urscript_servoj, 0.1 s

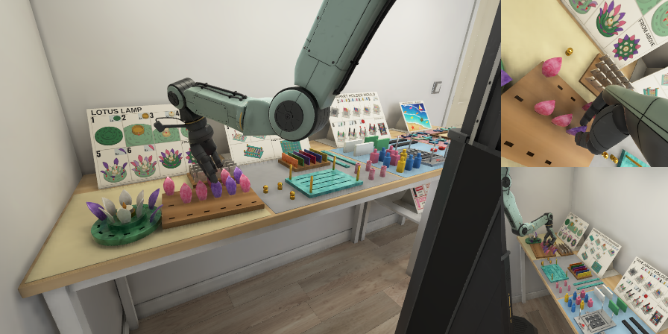R joints 21 18 84 -16 -108 29, 489 -188 68, -52 32 -79, 35 -76 -54, 4, tips 20 39 148, 22 73 151, 8 52 89, -14 48 80. Torso joints 832. Base. Camera 209 425 357, 24 -90 -36, -97 -25 -2
servoj([0.3609, 0.3122, 1.4629, -0.2837, -1.8859, 0.5022])
rq_move(245)
set_thumb([0.020, 0.039, 0.148])
set_index([0.022, 0.073, 0.151])
set_middle([0.008, 0.052, 0.089])
set_ring([-0.014, 0.048, 0.080])
set_torso([0.832])
set_base([0.000, 0.000, 0.0000])

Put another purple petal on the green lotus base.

servoj([0.3564, 0.2894, 1.4630, -0.2813, -1.8645, 0.5128])
rq_move(249)
set_thumb([0.020, 0.040, 0.148])
set_index([0.022, 0.070, 0.150])
